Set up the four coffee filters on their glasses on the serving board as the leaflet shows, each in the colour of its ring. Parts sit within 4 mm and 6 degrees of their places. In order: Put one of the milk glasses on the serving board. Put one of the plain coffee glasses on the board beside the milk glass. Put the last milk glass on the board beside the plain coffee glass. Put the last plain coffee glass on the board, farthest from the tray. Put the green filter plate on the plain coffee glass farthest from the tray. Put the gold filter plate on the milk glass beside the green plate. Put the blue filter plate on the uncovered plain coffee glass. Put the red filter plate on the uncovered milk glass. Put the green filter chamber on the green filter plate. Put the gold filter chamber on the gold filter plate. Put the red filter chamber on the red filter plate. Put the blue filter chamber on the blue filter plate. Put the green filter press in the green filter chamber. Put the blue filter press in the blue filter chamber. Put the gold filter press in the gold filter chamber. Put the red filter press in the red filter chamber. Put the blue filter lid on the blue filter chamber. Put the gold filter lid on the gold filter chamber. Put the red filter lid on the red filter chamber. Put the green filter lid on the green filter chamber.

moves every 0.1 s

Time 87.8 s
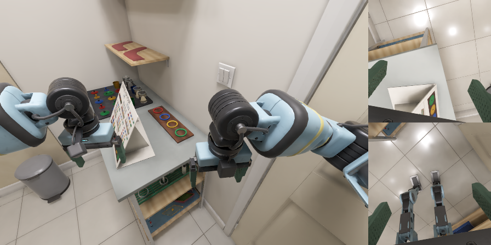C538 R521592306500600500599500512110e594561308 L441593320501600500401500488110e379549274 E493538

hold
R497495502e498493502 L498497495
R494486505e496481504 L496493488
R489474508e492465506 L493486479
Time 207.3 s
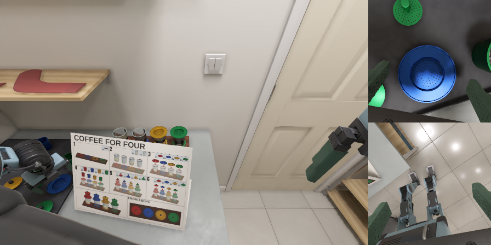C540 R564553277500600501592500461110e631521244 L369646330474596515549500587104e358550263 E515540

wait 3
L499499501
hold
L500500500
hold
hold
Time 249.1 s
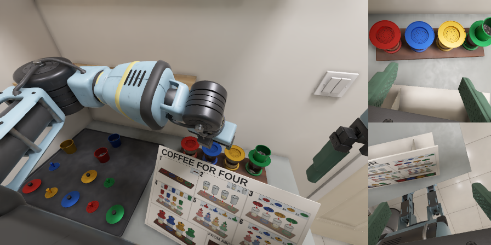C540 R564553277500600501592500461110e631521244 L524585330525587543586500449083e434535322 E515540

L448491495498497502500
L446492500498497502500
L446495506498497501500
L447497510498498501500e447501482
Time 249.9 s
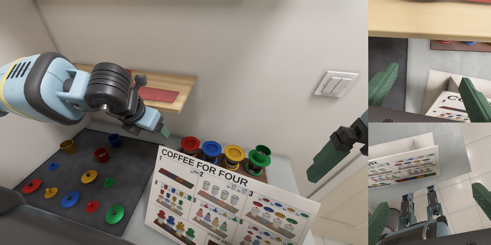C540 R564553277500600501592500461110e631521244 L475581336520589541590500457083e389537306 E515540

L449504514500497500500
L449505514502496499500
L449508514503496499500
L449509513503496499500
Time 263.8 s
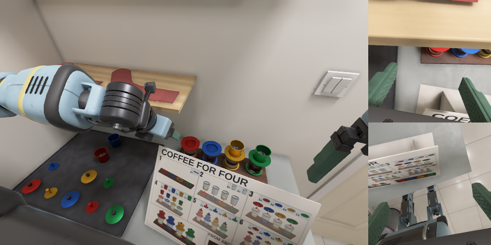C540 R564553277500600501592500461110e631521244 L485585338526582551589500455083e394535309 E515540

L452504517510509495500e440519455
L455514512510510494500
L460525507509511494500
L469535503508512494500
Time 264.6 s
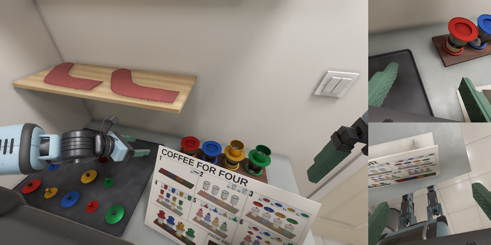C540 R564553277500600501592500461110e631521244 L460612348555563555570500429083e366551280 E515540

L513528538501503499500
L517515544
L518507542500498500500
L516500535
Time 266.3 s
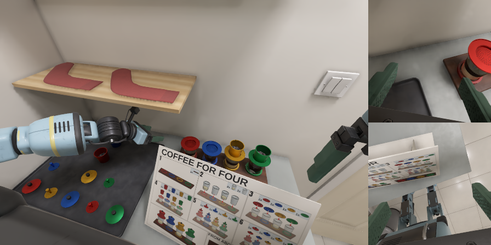C540 R564553277500600501592500461110e630521244 L470618371556562556571500429083e379562296 E515540

Le499517494
Le500516494
Le500517494
L500499500e501517494
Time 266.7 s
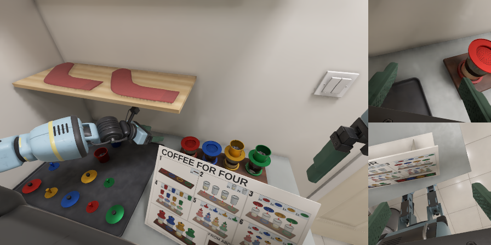C540 R564553277500600501592500461110e630521244 L470618372556562556571500429083e379569294 E515540

Le502519493
Le503519493
L500501500e504519493
Le505520493
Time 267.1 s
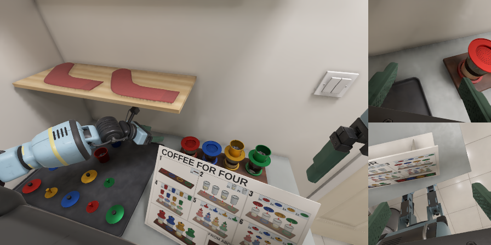C540 R564553277500600501592500461110e631521244 L470618371556562556571500429083e380578291 E515540

L500499500500500500500e505521493
Le507523493
L501500500e509523492
Le511523491
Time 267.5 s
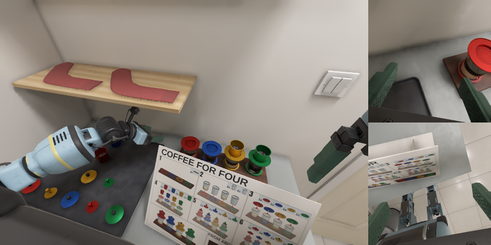C540 R564553277500600501592500461110e630521244 L470618371556562556571500429083e383587287 E515540

Le513525491
L500502500e514526491
L500501500e517526491
Le519526491
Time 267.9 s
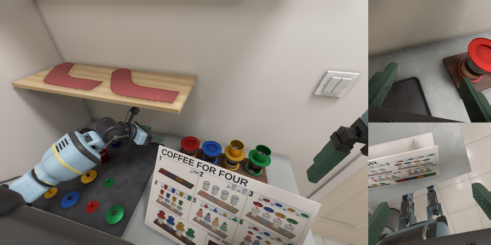C540 R564553277500600501592500461110e630521244 L470618371556562556571500429083e389598283 E515540

Le515518493
hold
hold
hold
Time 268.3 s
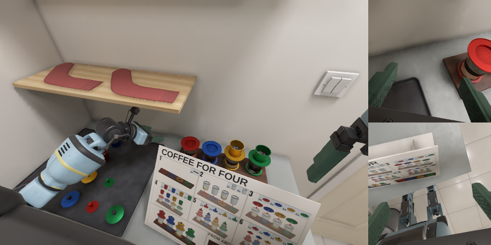C540 R564553277500600501592500461110e630521244 L470618371556561556571500430083e393603282 E515540

hold
L490502501499503500500
L479505502499506501500
L465508503499509501500
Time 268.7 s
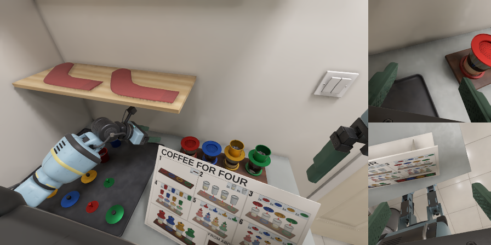C540 R564553277500600501592500461110e630521244 L466619372557562554569500428083e390601281 E515540

L456509504499511501500
L451509503500512500500e481485493
L451511500500513500500e486490493
L451511497500513499500e489492494
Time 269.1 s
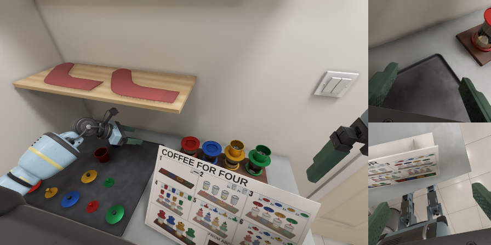C540 R564553277500600501592500461110e631521244 L444624373565563542554500416083e381594278 E515540

L450511494501513498500e492495494
L451510492502512497500
L452511489502512495500
L454510486503511493500
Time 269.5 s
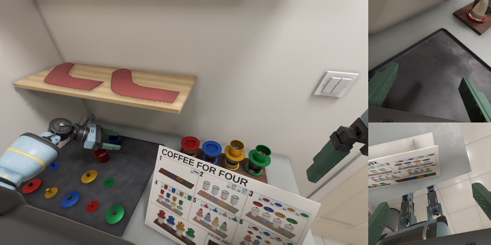C540 R564553277500600501592500461110e631521244 L422629369575559530537499407083e379592276 E515540

L457509485503510493500
L467507487502507495500
L478505491501505496500
L489503495
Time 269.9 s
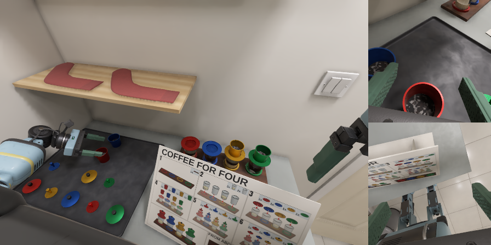C540 R564553277500600501592500461110e631521244 L407632364583550523527500404083e379592277 E515540

hold
L500500500500500500500
hold
L501502500
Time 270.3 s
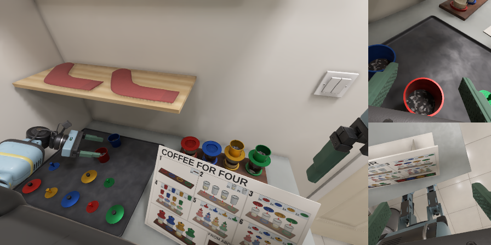C540 R564553277500600501592500461110e630521244 L406632363584550523526500403083e379591277 E515540

L501512500
L501522500
L501524500
L500520500
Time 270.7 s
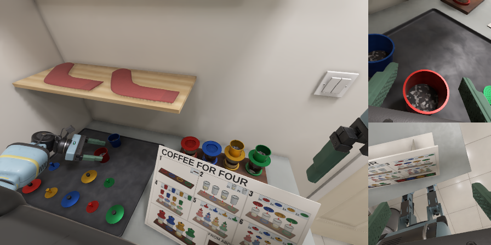C540 R564553277500600501592500461110e630521244 L407640363584550522526500403083e382594279 E515540

L500512500
hold
hold
L500500500500500500460
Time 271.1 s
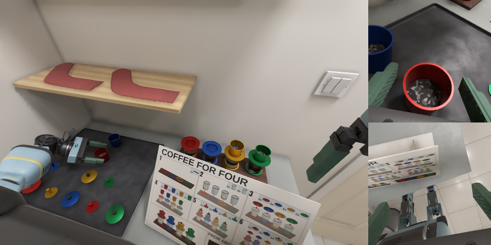C540 R564553277500600501592500461110e630521244 L407643363584550522526500403083e383594280 E515540

L499500500500500500460
L500500500500500500460
L500500500500500500460
L500500500500500500490
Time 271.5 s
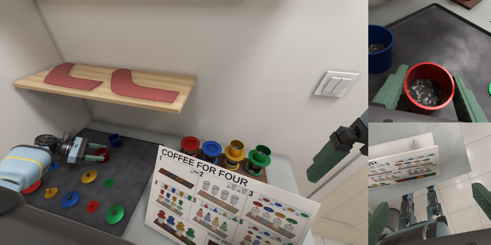C540 R564553277500600501592500461110e631521244 L407643363584550522526500403057e383594280 E515540

L500500500500500500490
L500500500500500500490
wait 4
L502492500
L506485500500501500500
L520483500500504500500
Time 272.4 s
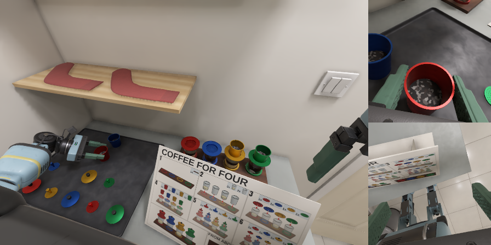C540 R564553277500600501592500461110e631521244 L409639363584550521525500403057e382594279 E515540

L535484500500506500500
L546484500500506500500
L549484500500506500500
L551485499500506500500e510508504
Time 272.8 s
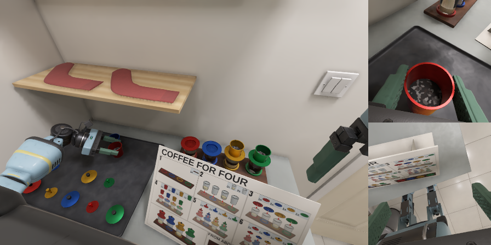C540 R564553277500600501592500461110e630521244 L429632363585550513515500401057e383595279 E515540

L552484498500506499500
L552485498500506500500
L552485498500506500500
L551485497500505500500
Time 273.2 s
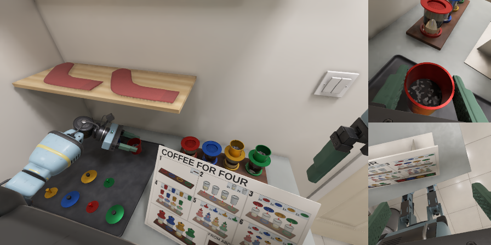C540 R564553277500600501592500461110e630521244 L453625362586550505506500400057e389598283 E515540

L551486496500504500500
L551485496
L551486496500502499500
L552486496e524507513
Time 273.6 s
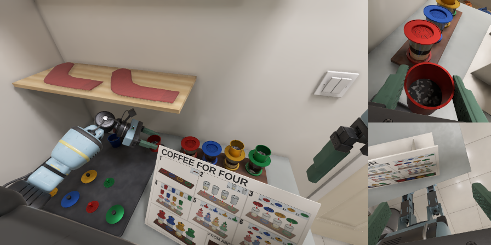C540 R564553277500600501592500461110e631521244 L476618360587550502502500400057e396600288 E515540

L552487496500501500500e525506513
L551490495e525505512
L549493494500501500500
L539497495
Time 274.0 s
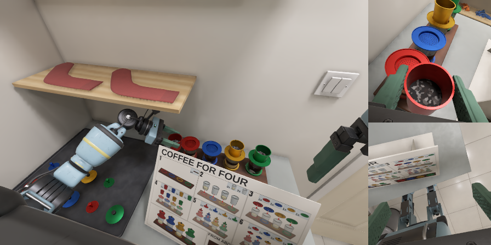C540 R564553277500600501592500461110e630521244 L496615358587550500501499400057e408602294 E515540

L526500498
L513501499
hold
hold
hold
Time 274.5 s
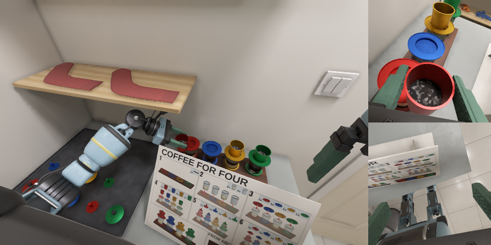C540 R564553277500600501592500461110e630521244 L503615358587550500501500400057e412603295 E515540

L506500506
L513501513
L517501516
L518502517
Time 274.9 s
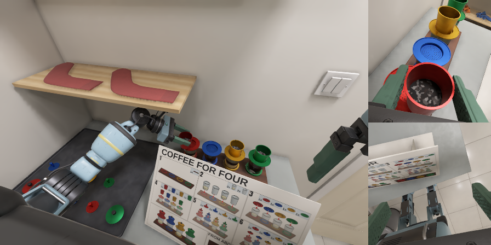C540 R564553277500600501592500461110e630521244 L507615362587550500500499400057e417601299 E515540

L514504515
L510505510
L505507505
L501508502
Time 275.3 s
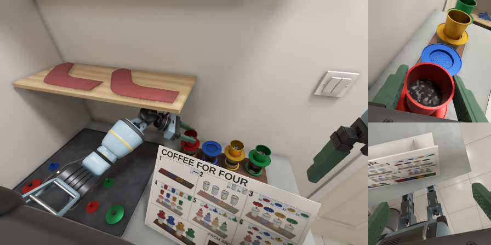C540 R564553277500600501592500461110e630521244 L512617367587550500500500400057e424600302 E515540

L500508501
L500507500
hold
hold
